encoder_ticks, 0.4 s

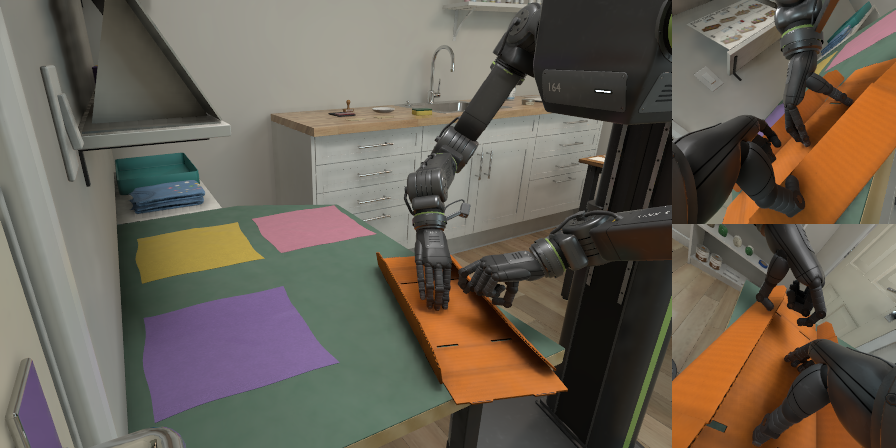R joints 23 19 -56 93 43 -58 -25, 400 34 15, 0 -2 -100, 27 96 -2, 81, tips 13 -10 103, 18 89 104, 3 91 104, -10 90 102, -24 88 86. L joints 41 53 -106 120 -38 -57 104, 370 125 41, 35 -14 -93, -87 32 -38, 27, tips 14 -12 90, 14 -67 91, 6 -37 63, -8 -33 56, -18 -33 50. Torso joints 800. Base. Camera 768 672 435, -24 -90 -37, -97 26 -1
2308,2259,1411,3109,2538,1389,1767,81,13,-10,103,18,89,104,3,91,104,-10,90,102,-24,88,86,2512,2656,837,3411,1611,1398,3227,27,14,-12,90,14,-67,91,6,-37,63,-8,-33,56,-18,-33,50,800,0,0,2048

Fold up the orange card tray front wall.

2315,2250,1403,3090,2536,1375,1767,81,12,-10,104,17,89,104,6,86,107,-10,90,102,-23,87,86,2514,2671,832,3424,1603,1407,3219,27,13,-12,90,14,-67,91,5,-37,63,-8,-33,55,-18,-33,50,799,0,0,2048
